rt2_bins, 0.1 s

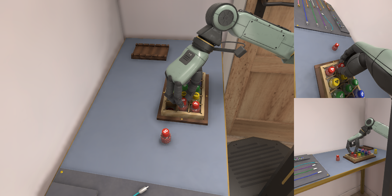R 115 413 65, -3 4 -100, -31 95 5, 13, tips 19 39 149, 31 72 150, 8 71 149, -13 52 68. Base. Camera -350 592 574, 70 -9 -71, -21 -97 -8

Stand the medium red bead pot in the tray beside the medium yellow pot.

0 128 128 126 128 128 128 255 128 128 128 128 128 128 128 128 128 128 128 128 128 128 128
